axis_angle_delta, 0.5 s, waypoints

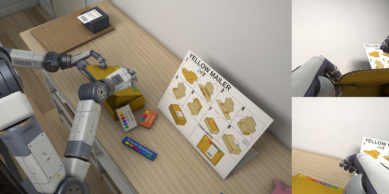R 466 -105 1066, 31 49 -82, 95 -9 31, 84, tips 15 -3 124, 21 97 126, 4 96 125, -13 97 122, -27 96 107. L 481 65 986, 48 -73 -49, -77 -7 -64, 0, tips 4 -40 122, 20 -50 123, 5 -56 126, -12 -60 122, -27 -52 110. Base. Camera 72 -798 1907, 38 51 -77, 80 -60 0

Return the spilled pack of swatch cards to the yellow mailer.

right position: -1.9 -10.0 -6.8; rotation: 0.70 0.68 0.23 21.1; thumb: 0.0 0.0 0.0; index: 0.0 0.0 0.0; middle: 0.0 0.0 0.0; ring: 0.0 0.0 0.0; little: 0.0 0.2 0.0
left position: 0.0 0.0 -0.3; rotation: 0.52 0.84 0.12 0.5; thumb: 1.2 -3.4 -1.8; index: -0.1 1.1 -0.5; middle: 0.0 1.3 -0.6; ring: 0.1 0.8 -0.3; little: 0.0 0.0 0.0
base: 0.0 0.0 0.0
